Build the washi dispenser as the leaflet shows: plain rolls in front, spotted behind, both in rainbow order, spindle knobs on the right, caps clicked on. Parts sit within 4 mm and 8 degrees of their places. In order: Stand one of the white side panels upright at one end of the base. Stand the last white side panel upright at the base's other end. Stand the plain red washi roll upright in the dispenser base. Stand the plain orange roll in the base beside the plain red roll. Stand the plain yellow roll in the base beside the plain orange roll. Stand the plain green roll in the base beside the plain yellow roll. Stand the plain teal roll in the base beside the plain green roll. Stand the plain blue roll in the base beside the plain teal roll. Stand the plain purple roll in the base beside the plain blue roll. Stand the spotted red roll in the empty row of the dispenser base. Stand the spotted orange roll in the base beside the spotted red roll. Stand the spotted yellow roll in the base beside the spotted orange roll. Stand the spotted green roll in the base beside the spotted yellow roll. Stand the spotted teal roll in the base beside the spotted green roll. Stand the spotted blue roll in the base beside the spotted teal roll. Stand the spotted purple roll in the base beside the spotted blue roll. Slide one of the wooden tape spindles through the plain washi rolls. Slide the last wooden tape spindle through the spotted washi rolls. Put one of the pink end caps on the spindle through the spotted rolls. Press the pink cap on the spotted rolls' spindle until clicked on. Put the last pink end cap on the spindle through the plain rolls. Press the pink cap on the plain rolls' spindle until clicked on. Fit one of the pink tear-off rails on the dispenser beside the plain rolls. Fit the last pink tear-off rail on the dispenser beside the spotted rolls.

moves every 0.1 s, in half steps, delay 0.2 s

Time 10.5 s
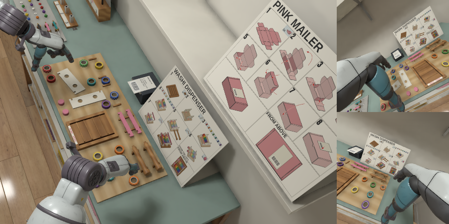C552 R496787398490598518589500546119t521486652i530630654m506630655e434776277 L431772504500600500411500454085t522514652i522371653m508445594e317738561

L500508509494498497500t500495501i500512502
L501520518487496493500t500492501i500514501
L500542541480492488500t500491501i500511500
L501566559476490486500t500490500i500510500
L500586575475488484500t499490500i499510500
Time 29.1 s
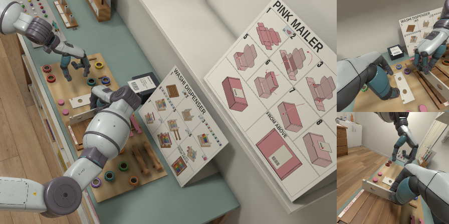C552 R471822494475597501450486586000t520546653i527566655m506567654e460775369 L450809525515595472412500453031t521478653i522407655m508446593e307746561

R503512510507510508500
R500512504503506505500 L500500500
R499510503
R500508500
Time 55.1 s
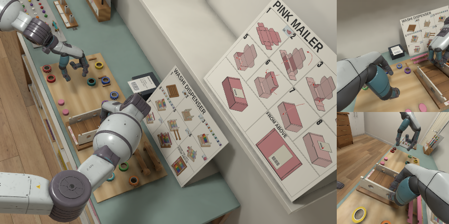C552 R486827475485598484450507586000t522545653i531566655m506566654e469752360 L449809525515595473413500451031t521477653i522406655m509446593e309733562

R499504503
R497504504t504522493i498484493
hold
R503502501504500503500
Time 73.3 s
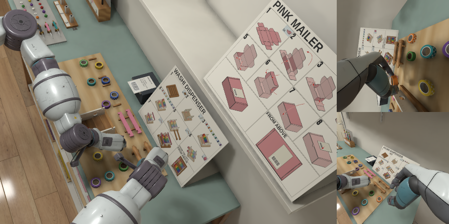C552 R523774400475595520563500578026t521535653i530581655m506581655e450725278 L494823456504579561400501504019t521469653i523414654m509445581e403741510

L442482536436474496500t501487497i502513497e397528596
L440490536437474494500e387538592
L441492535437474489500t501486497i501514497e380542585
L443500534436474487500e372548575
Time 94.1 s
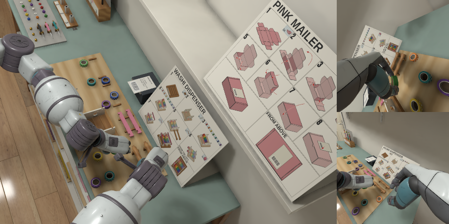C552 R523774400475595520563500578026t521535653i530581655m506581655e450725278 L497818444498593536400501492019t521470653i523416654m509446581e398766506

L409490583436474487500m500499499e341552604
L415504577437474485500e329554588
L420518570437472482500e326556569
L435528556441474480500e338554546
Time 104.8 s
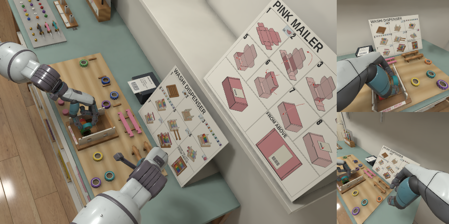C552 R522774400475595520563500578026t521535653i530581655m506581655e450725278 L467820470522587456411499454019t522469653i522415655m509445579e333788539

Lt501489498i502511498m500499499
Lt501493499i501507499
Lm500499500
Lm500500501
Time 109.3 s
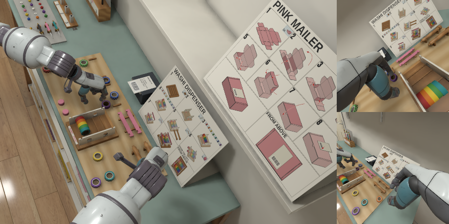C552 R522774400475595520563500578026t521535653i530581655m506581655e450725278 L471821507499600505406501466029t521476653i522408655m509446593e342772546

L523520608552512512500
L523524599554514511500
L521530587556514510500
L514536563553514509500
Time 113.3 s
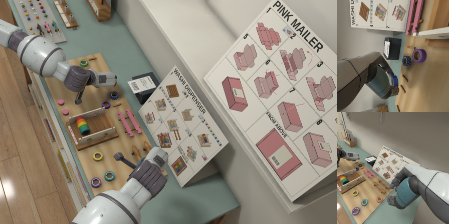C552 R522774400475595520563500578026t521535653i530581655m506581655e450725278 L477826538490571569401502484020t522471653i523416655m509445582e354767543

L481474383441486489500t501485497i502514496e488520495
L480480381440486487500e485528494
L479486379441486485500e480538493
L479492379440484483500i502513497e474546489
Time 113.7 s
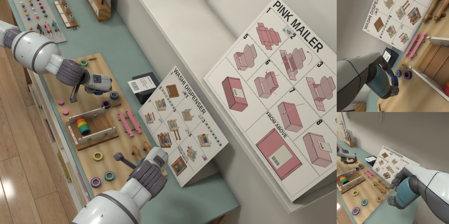C552 R523774400475595520563500578026t521535653i530581655m506581655e450725278 L474820513492593536403501475020t521471653i523417655m509444579e352768543

L479494384439484481500
L478502391437484478500
L478508402436484476500
L482514423438484475500
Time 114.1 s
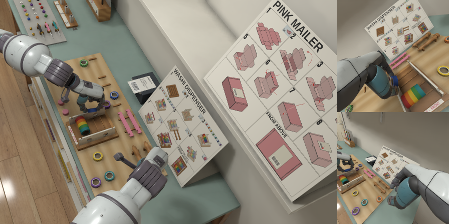C552 R523774400475595520563500578026t521535653i530581655m506581655e450725278 L470818487503600495407501464020t521471653i523416655m509444579e347777541

L486520446443486475500e421560485
L489524467453488478500e429546487
L494522485471492484500
L498514497484496493500t502488498i501512498
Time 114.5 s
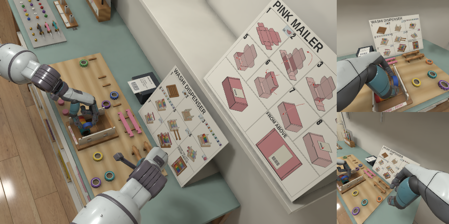C552 R522774400475595520563500578026t521535653i530581655m506581655e450725278 L467820470522588457411500454020t521471653i523416655m509444579e333791538

Lt502489498i501510498
L500502500t502494499i501506499m500500499
Lt501494499
Lm500500501
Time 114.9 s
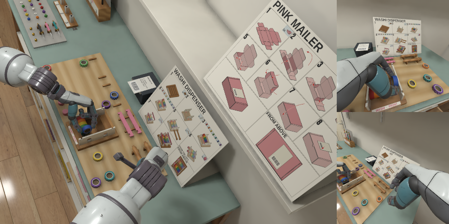C552 R523774400475595520563500578026t521535653i530581655m506581655e450725278 L467822469527582449412500452020t522471653i523416655m509444579e326795536

hold
hold
L502522499503498501500
L502542499506498503500
L501550497506498503500t500493499i501507498
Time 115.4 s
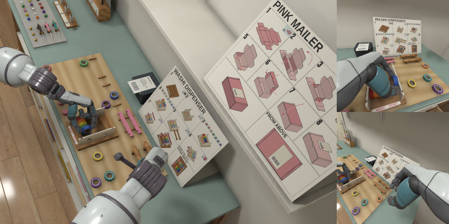C552 R522774400475595520563500578026t521535653i530581655m506581655e450725278 L467822469527582450412500452021t522471653i523416655m509444580e326795536

L502538499505500502500t500494499
L498528501
L497514504
L497504506
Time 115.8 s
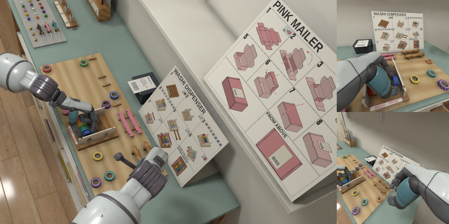C552 R523774400475595520563500578026t521535653i530581655m506581655e450725278 L467832469526584453413500451021t522472653i523416655m509444580e326798534

L497502506
L497504506493500495500
L497506506484500493500
L497506506487498493500t501492499
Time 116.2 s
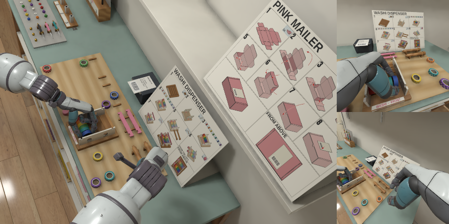C552 R522774400475595520563500578026t521535653i530581655m506581655e450725278 L466833470526584453413500451021t522472653i523416655m509444580e325798534

L497500504t500493499
hold
hold
hold
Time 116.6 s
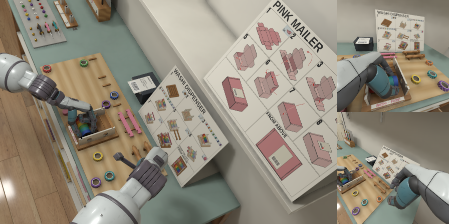C552 R522774400475595520563500578026t521535653i530581655m506581655e450725278 L466833471530580447413500451021t522471653i523416655m509444580e321800534

hold
L500502500t500495499i500505499
L500504500t500498500i500502500
Lt500501500i500499500
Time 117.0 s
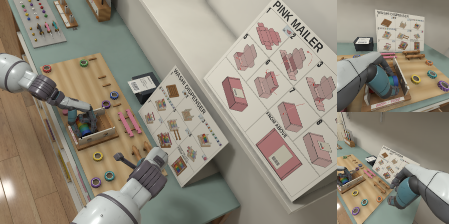C552 R523774400475595520563500578026t521535653i530581655m506581655e450725278 L466833471530580447413500451021t521471653i523416655m509444580e321800533

hold
Lt500501500i500499500
L500500500t500501500i500499500
L500492500t500503500i500497500
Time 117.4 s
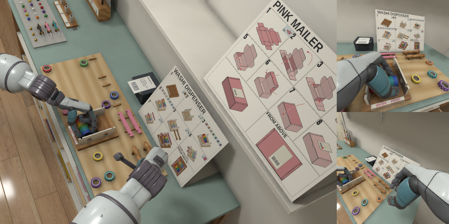C552 R522774400475595520563500578026t521535653i530581655m506581655e450725278 L466834471530580448413500451023t521473653i523414655m509444580e321800533

L500480500500502500500t500504500i499494500m500501504e506486510
L500454500501502502500t500503500i499495500m500501508e514476517
L503434501506504503500t500501500m500501509e522466522
L506432506516512507500m500500507
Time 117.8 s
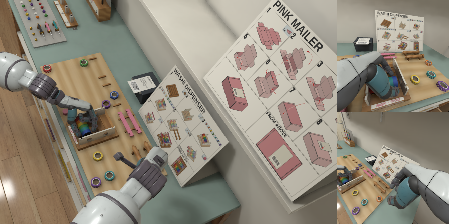C552 R522774400475595520563500578026t521535653i530581655m506581655e450725278 L466831471530580447413500451028t521476653i522410655m509445582e321799534

L509444511527520512500m500500505
L514462522539528517500
L521476530546532518500m500500502
L524486544553534517500
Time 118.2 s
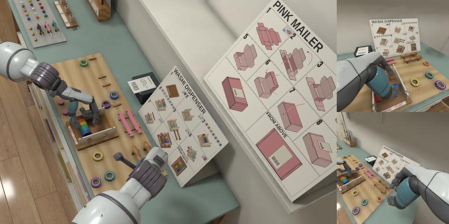C552 R522774400475595520563500578026t521535653i530581655m506581655e450725278 L467819473520588457408501460029t521476653i522408655m509446591e328790539

L526492552553536514500
L527496561554536511500e553440514
L528500567554534507500
L527508570556534501500
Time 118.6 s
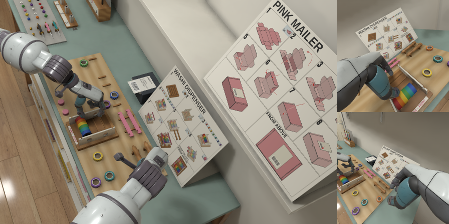C552 R523774400475595520563500578026t521535653i530581655m506581655e450725278 L471817483503599489401501485029t521476653i522408655m509446592e342778543

L526514568555534499500
L523522563554534495500
L521526559554534491500
L516534550555536488500e488494507
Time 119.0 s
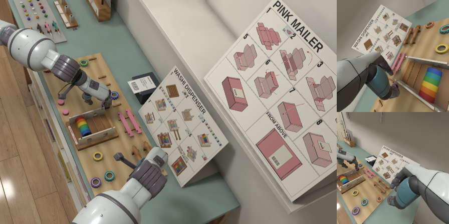C552 R522774400475595520563500578026t521535653i530581655m506581655e450725278 L477819499503596528400501509029t521476653i522408655m509446592e349769545

L512540542551534485500e482502508
L506548531546532484500e475514505
L502554520540528485500e472526499
L500540509527520487500e479524496
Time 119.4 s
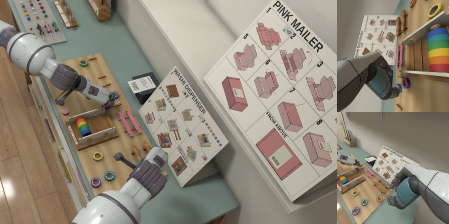C552 R523774400475595520563500578026t521535653i530581655m506581655e450725278 L481825511522578559406501534029t521476653i522408655m509446592e347767546

L498530501516510491500e486518496
L497516499507504496500e495510498
L499506498
hold
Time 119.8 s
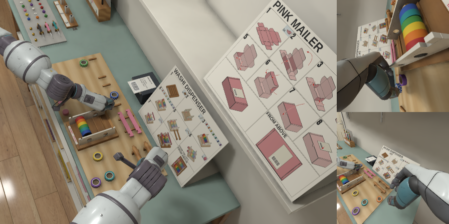C552 R522774400475595520563500578026t521535653i530581655m506581655e450725278 L481832513535564568411501545029t521476653i522408655m509446592e343772545

hold
hold
hold
L501508502
L504518503
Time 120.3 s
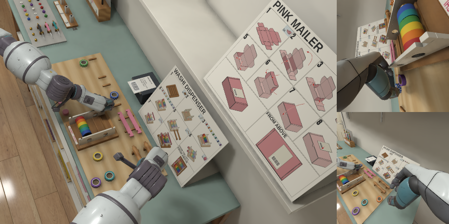C552 R522774400475595520563500578026t521535653i530581655m506581655e450725278 L481833513535564568411501545029t521476653i522408655m509446592e343772545

L504528503499500498500
L503532501
L500528500
L500520500
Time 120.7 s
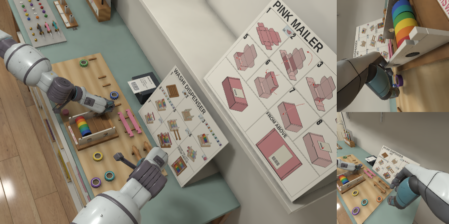C552 R523774400475595520563500578026t521535653i530581655m506581655e450725278 L482837513535564568411501545029t521476653i522408655m509446592e343774544

hold
hold
hold
L500500500
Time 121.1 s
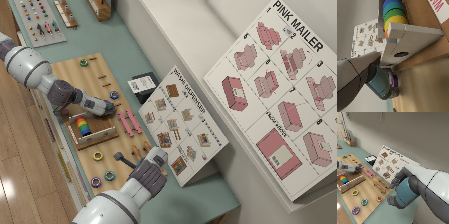C552 R522774400475595520563500578026t521535653i530581655m506581655e450725278 L482840513536564568411502545029t521476653i522408655m509446592e343777543

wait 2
Lt500496500i500504500
Lt500494500i501506500
Li501506500
Lt500495500i501506500
Lt500501500i500501500
Lt500495499i500505499m500500499
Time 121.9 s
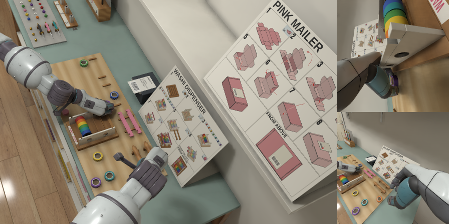C552 R522774400475595520563500578026t521535653i530581655m506581655e450725278 L482840513536564568411502545021t521471653i523414655m509446592e343776543

Lt501490498i501510498m500500496
Lt501485497i502514497
L500496500m500500496
L500490500t501485497i502514497m500500496
L498470497m500500496
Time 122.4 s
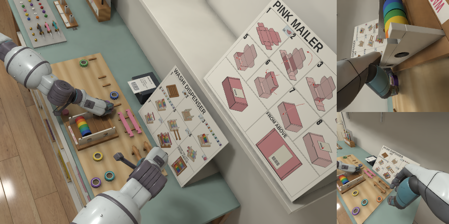C552 R522774400475595520563500578026t521535653i530581655m506581655e450725278 L482840513536564568411502545019t521470653i523415655m509446589e343776543

L497444490498498501500m500500496e505470513
L495422478493494504500m500500496
L490416462484488509500
L486426450471482514500m500500496
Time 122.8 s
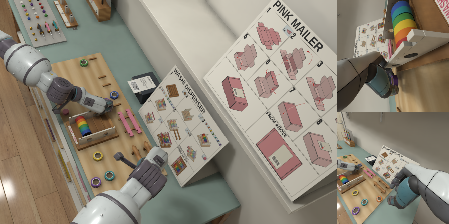C552 R523774400475595520563500578026t521535653i530581655m506581655e450725278 L482834513535564568411502545019t521470653i523415655m509445584e343774545

L489438447459474516500
L489454442448468517500e534488491
L488466441443464518500m500499499e530496488
L485474440442464514500e518510488
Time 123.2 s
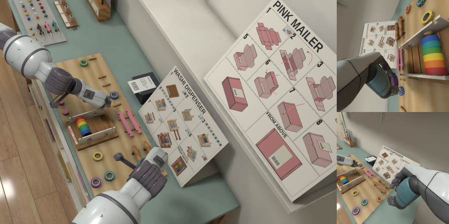C552 R522774400475595520563500578026t521535653i530581655m506581655e450725278 L479819503522579558406502534019t521470653i523415655m509445580e348768545

L482484439441464510500e505524488
L481490442441464505500e490532490
L480492443441464501500e478538489
L479500445442464498500
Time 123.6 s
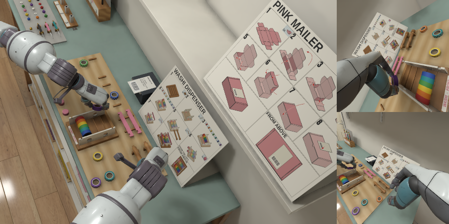C552 R523774400475595520563500578026t521535653i530581655m506581655e450725278 L475815489503597524400501508019t521470653i523415655m509444579e351770543

L479508450442464494500
L481512458443464488500
L481516465444466485500
L482522476447466483500
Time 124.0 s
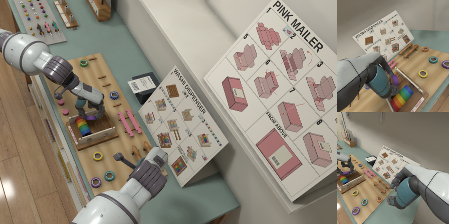C552 R522774400475595520563500578026t521535653i530581655m506581655e450725278 L471814476504598482402501482020t521470653i523415655m509444579e345779541

L486528483451468481500e422564479
L490528490463476482500
L494522494477486488500
L499514498490492494500
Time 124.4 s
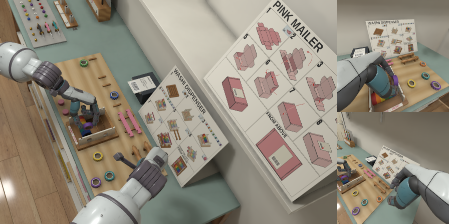C552 R522774400475595520563500578026t521535653i530581655m506581655e450725278 L468818469522584450409499458020t521470653i523415655m509444579e330793537

L500510500496496497500
L500504500
hold
hold
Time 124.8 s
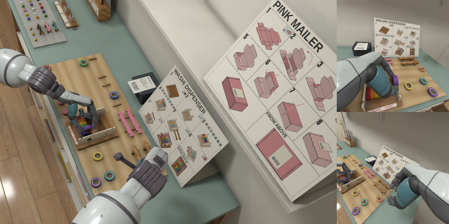C552 R523774400475595520563500578026t521535653i530581655m506581655e450725278 L468820468531576443412500452020t521470653i523415655m509444579e324798534

hold
L500506500500498500500
L500510500500496500500
L500512500
L502510499
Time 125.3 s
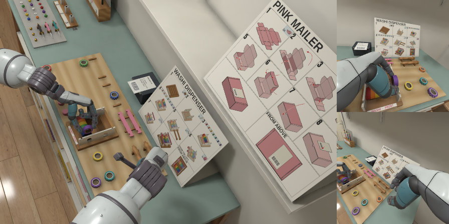C552 R522774400475595520563500578026t521535653i530581655m506581655e450725278 L468821468531576443413500451020t521470653i523415655m509444579e323799534

L503510496
L502508495
L501510497
L500514500
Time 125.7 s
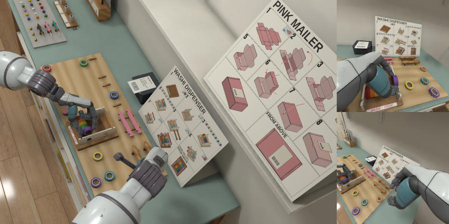C552 R522774400475595520563500578026t521535653i530581655m506581655e450725278 L468823467532576444413500450020t521470653i523415655m509444579e323800533

L500518500
L500520500
L500528500
L500536500
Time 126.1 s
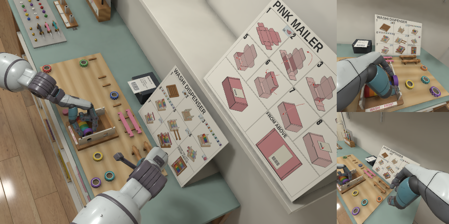C552 R522774400475595520563500578026t521535653i530581655m506581655e450725278 L468826467532576444413500450020t521470653i523415655m509444579e323801532

L500532500
L500522500e496502497
L498512501
hold
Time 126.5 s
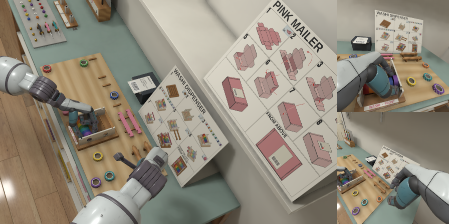C552 R523774400475595520563500578026t521535653i530581655m506581655e450725278 L468832467532576444413500450020t521470653i523415655m509444579e321803530

Lt503486497
hold
hold
hold
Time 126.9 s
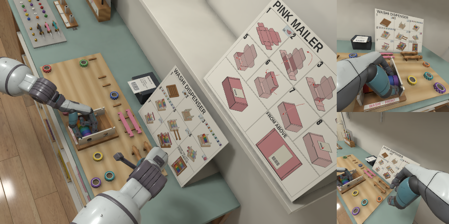C552 R522774400475595520563500578026t521535653i530581655m506581655e450725278 L468834467532576444413500450019t521470653i523415655m509444579e321803530

Lt501486497
L500502500t500494499i501507499
Lt500501500i500499500
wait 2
Lt500501500i500499500
